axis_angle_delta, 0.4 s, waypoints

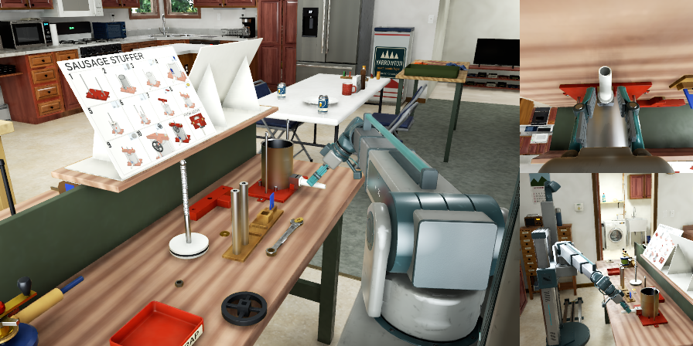R 453 -701 57, 60 0 -80, 0 100 0, 36. Base. Camera 48 573 603, 40 -84 -37, -90 -43 0

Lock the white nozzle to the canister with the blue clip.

position: 0.9 10.2 5.9; rotation: -0.02 0.98 0.19 7.3; gripper: 4.1
base: 0.0 0.0 0.0
